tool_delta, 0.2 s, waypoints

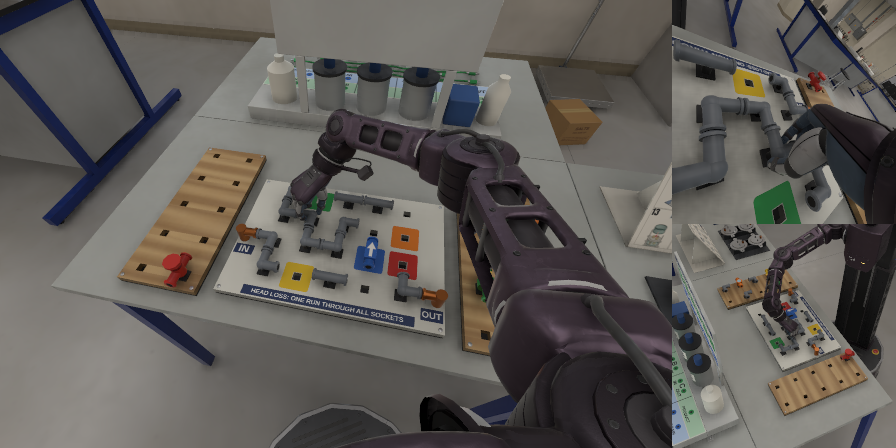R -55 524 427, 0 100 1, -85 0 -53, 13, tips 13 21 105, 12 56 105, 6 37 59, -8 35 53, -18 33 48. Base. Head -18 53. Camera 559, 0 80 61, 100 0 0

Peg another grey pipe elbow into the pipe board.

R500500504500500500487t501503500i501498500m500500500r500500501l500500500 B500500500
